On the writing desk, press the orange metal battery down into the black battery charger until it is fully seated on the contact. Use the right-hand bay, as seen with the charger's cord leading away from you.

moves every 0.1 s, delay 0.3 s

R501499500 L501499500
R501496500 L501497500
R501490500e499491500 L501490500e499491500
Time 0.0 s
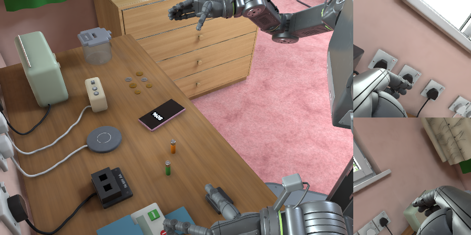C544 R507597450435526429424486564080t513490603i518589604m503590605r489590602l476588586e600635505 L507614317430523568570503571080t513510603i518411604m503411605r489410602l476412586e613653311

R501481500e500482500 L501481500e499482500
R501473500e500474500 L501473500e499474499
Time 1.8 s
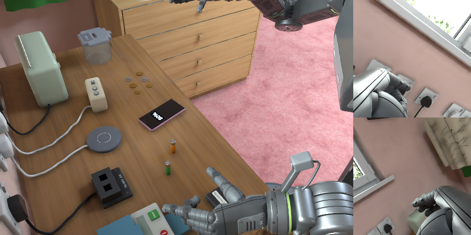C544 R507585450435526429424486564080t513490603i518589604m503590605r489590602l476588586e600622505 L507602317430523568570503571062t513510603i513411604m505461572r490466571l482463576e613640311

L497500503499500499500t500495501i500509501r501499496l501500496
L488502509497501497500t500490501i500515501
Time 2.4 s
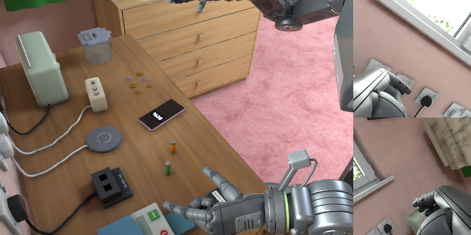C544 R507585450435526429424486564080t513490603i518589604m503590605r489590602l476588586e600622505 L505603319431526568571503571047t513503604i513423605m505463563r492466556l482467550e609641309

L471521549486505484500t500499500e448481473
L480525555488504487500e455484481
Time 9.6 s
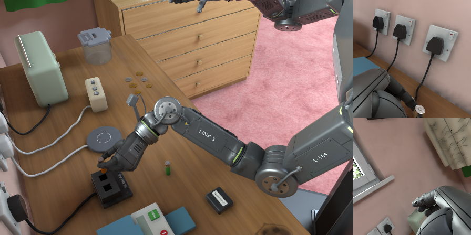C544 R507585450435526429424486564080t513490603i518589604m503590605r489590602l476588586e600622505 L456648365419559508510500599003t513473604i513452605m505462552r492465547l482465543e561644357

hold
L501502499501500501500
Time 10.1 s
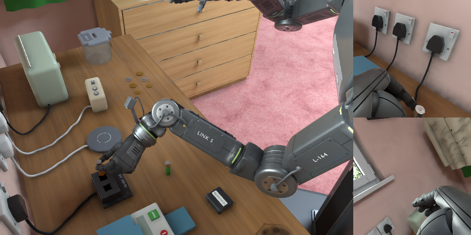C544 R507585450435526429424486564080t513490603i518589604m503590605r489590602l476588586e600622505 L455649365419558508510500599003t513473604i513452605m505462552r492465547l482465543e560644357

L501508499
L501509499
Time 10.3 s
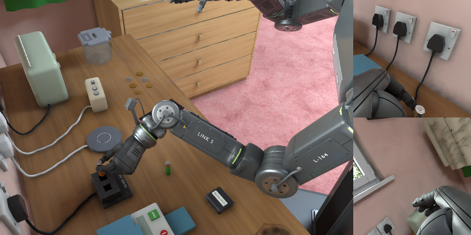C544 R507585450435526429424486564080t513490603i518589604m503590605r489590602l476588586e600622505 L455650365419558509510499599003t513473604i513452605m505462552r492465547l482465543e561645356

L501510499
L501512499
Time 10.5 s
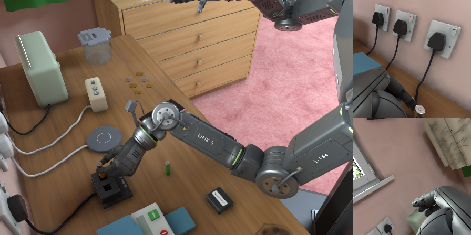C544 R507585450435526429424486564080t513490603i518589604m503590605r489590602l476588586e600622505 L455652365419558509510499599003t513473604i513452605m505462552r492465547l482465543e561645356

L501512500
L501511500
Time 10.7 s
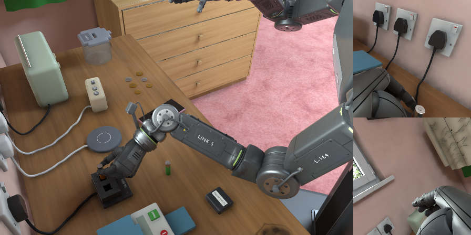C544 R507585450435526429424486564080t513490603i518589604m503590605r489590602l476588586e600622505 L455653365419558509510499599003t513473604i513452605m505462552r492465547l482465543e562645356

L501510500
L501508499
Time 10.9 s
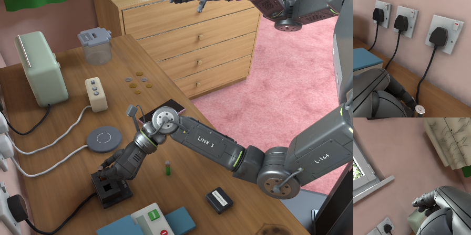C544 R507585450435526429424486564080t513490603i518589604m503590605r489590602l476588586e600622505 L455656364419558509510499599003t513473604i513452605m505462552r492465547l482465543e562645356

L501506499
L501504499
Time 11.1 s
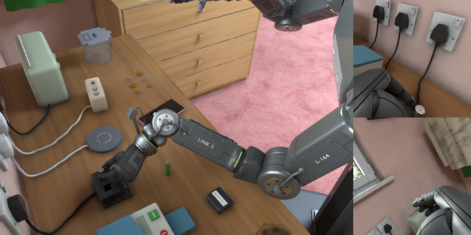C544 R507585450435526429424486564080t513490603i518589604m503590605r489590602l476588586e600622505 L455658365419558509510499599003t513473604i513452605m505462552r492465547l482465543e562645356

hold
hold
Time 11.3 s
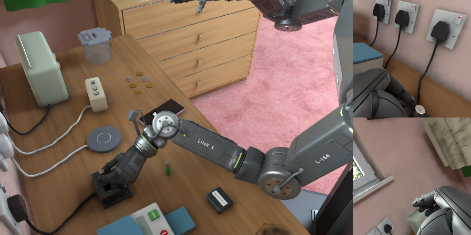C544 R507585450435526429424486564080t513490603i518589604m503590605r489590602l476588586e600622505 L455658365419558509510499599003t513473604i513452605m505462552r492465547l482465543e562645356

hold
L500500499t500493498i501506498
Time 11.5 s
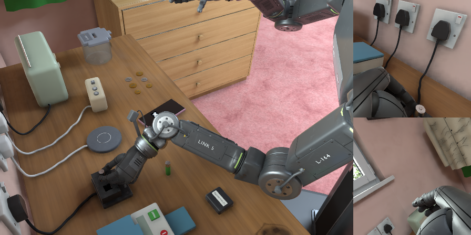C544 R507585450435526429424486564080t513490603i518589604m503590605r489590602l476588586e600622505 L455659365419557509510499599003t514474604i513453605m505462552r492465547l482465543e563645356

L500499499t499500500i500500501
L500498499t500501500i500499500
L501497499t500502500i500499499
L502495499t500502500i500498499
